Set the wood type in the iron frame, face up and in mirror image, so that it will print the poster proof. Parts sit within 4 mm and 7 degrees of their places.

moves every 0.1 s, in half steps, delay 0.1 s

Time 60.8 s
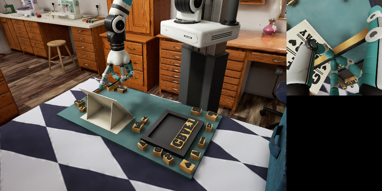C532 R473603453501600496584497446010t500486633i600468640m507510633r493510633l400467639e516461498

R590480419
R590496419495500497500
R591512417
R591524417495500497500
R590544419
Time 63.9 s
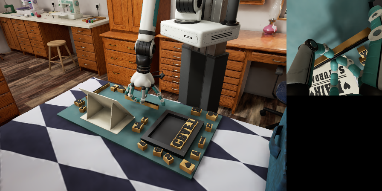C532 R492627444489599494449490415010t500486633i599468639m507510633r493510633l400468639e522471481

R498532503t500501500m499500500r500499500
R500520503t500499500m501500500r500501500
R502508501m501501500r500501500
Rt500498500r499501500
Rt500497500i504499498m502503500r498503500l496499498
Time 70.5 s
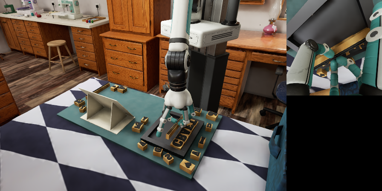C532 R530625399505599489584490447010t500487633i605466636m507511633r492511633l401468639e540480464

R502506504
R502516504500502503500
R500526503500500503500
R500528503
R500520503
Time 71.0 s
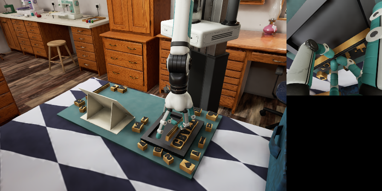C532 R530629399503599489584492446010t500487633i605466636m507511633r492511633l401468639e541483462

R502510504
R504502505
R506500509
R505498511
R504498508501502498500
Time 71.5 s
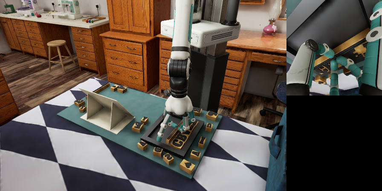C532 R530632400503599490584492446010t500487633i606466636m507511633r492511633l401468639e541484461

R503502507504502498500
R500502503507500497500
R502502501508500496500
R503500500505500496500
R504500498502500497500t500502499m500497499r501498499
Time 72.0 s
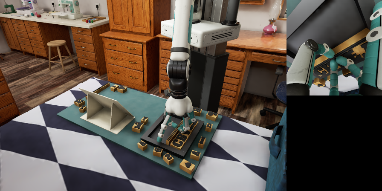C532 R531633401505600494584493446010t500487633i606466636m507510633r492511633l401468639e540486460

R507498497t500501500m500499500r500499500
Rt500499500m500501500r499500500
R503500500r499501500
Rt500499500m501502500
Rt500498500r499502500
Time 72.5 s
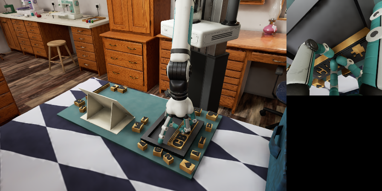C532 R532633400506600495583492445011t500486633i606466636m507510633r491511633l400467639e541487460

Rt500496500m503504500r498504500
Rm503504500
R500498503t500498500m503504501
Rr499501500
R500494503t500496499i503499497m503504500r497503500l495499497
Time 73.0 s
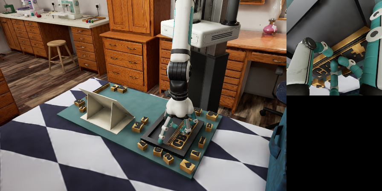C532 R532633400506600495583492445019t500482633i606466636m510514633r490514633l400467639e541487460

R502488501t500493500i505498496m505507500r496506500l491498494
R500476500500498500500t500492500i506498495m505507500r495507500l490497493
R501468496500494500500i505498496m504504500r497505500l492497493
R500468480499478502500i503499497l495498495
R501472461499458504500l497499497
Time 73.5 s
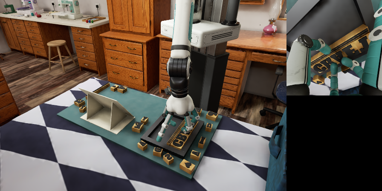C532 R532629399506600495584492447035t500474633i611464631m515521633r485521633l391465632e541485461

R501478437498436506500
R501486422498422506500
R499492416500416507500
R500494414500414507500
R500500414499412504500
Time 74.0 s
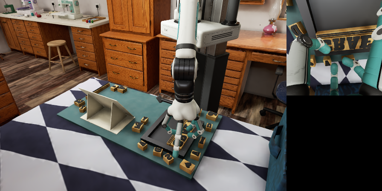C532 R531625382504600498600496503037t500473633i612463629m516521633r485521633l388464629e543492457

R500506417499414504500
R499508423499420504500
R502506432499432504500
R500502456499454502500
R501500478497476500500
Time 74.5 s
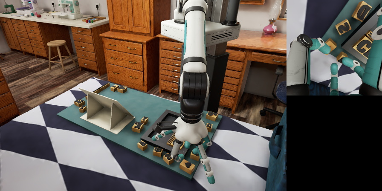C532 R531627360500600501572499570037t500473633i612463629m516521633r485521633l388464629e544515449

R500498493497492500500
hold
R500498503500500500500
hold
hold
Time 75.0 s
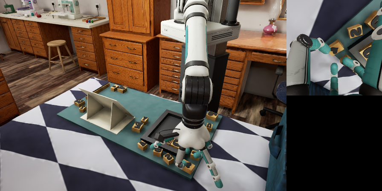C532 R531627357500600500563500577037t500473633i612463629m516521633r485521633l388464629e545519448

R502496504
R504498505
R504508508
R503520510
R503530510
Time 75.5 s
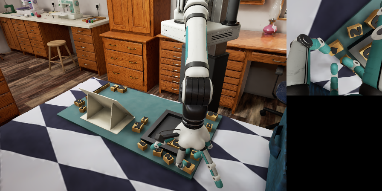C532 R531629358500600500563500577037t500473633i612463629m516521633r485521633l388464629e545519448

R503532507
R502524504
R502514504t500502500m499499500r501499500
R500504503t500506500m497496500r503496500
R500500503t500509500m495493500r505493500
